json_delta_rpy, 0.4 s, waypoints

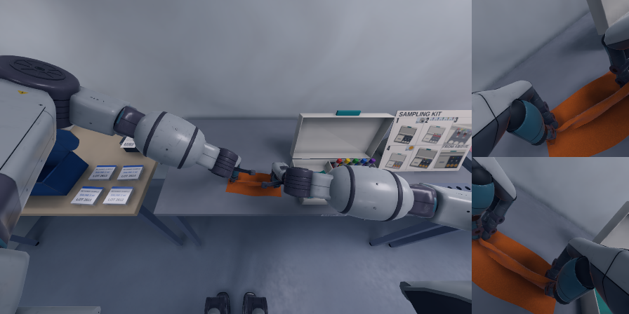R 511 -181 31, 3 0 -100, 100 -8 3, 0, tips 20 50 153, 32 62 155, 5 60 154. L 544 8 32, -9 1 -100, -99 12 9, 0, tips 20 -49 154, 31 -63 155, 6 -62 155. Base. Head 0 50. Camera 136 -1 670, 64 0 -77, 0 -100 0

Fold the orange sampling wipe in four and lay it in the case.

{"right": {"position": {"x": 0.5, "y": 0.6, "z": -3.7}, "rotation": {"roll": 0.0, "pitch": 0.9, "yaw": 0.0}, "thumb": {"thumb_x": 4.7, "thumb_y": 29.0, "thumb_z": -12.9}, "index": {"index_x": -3.5, "index_y": -21.0, "index_z": -9.8}, "middle": {"middle_x": 1.5, "middle_y": -8.6, "middle_z": -4.4}}, "left": {"position": {"x": 0.3, "y": 0.2, "z": -4.7}, "rotation": {"roll": -0.4, "pitch": -5.5, "yaw": 0.1}, "thumb": {"thumb_x": 5.4, "thumb_y": -32.6, "thumb_z": -13.6}, "index": {"index_x": -2.6, "index_y": 21.6, "index_z": -9.9}, "middle": {"middle_x": 0.7, "middle_y": 10.5, "middle_z": -5.6}}, "base": {"forward": 0.1, "left": 0.2, "turn_left": 0.0}, "head": {"pan": -0.1, "tilt": 0.0}}
